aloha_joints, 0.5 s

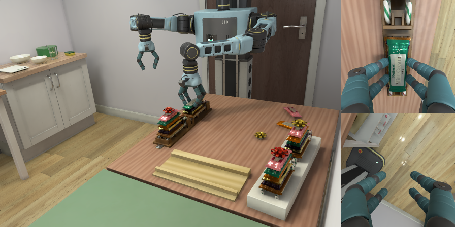R joints 103 68 -93 117 -81 96 -79, 418 -272 170, 0 1 -100, 61 -79 -1, 44, tips 19 -30 131, 19 31 132, -19 29 131, -19 -29 131. L joints 83 10 -83 55 -99 91 -46, 582 62 78, 0 0 -100, -1 -100 0, 30, tips 18 22 131, 19 -24 131, -19 -24 131, -19 22 131. Torso joints 642. Base. Camera 1586 605 544, -76 -50 -41, -52 85 -8
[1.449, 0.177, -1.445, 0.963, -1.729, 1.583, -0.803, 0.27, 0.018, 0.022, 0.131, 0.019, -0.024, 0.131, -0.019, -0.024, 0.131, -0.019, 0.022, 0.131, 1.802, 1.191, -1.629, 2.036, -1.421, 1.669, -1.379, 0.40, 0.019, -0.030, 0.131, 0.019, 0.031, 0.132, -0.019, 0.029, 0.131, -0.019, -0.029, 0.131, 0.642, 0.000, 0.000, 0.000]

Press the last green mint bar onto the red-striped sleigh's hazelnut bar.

[1.445, 0.176, -1.447, 0.960, -1.731, 1.577, -0.805, 0.35, 0.018, 0.028, 0.130, 0.019, -0.030, 0.131, -0.019, -0.030, 0.131, -0.019, 0.028, 0.131, 1.802, 1.190, -1.629, 2.035, -1.421, 1.669, -1.380, 0.39, 0.019, -0.030, 0.131, 0.019, 0.030, 0.131, -0.019, 0.030, 0.131, -0.019, -0.029, 0.131, 0.641, 0.000, 0.000, 0.000]
